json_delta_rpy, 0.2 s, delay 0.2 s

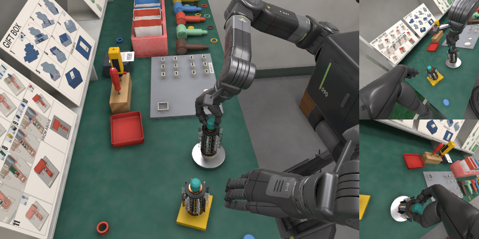R 475 3 187, -13 18 -97, 60 -77 -23, 22, tips 15 28 124, 23 64 125, 6 65 125, -10 43 56, -22 41 51. L 467 339 333, -11 -15 -98, -80 60 0, 96, tips 15 12 123, 21 -106 124, 4 -106 125, -13 -107 122, -28 -104 102. Base. Camera 654 557 840, -10 -67 -74, -98 18 -3

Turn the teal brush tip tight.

{"right": {"position": {"x": -0.3, "y": 1.0, "z": 0.5}, "rotation": {"roll": 0.1, "pitch": -0.3, "yaw": -25.4}, "grip": 0.08}}
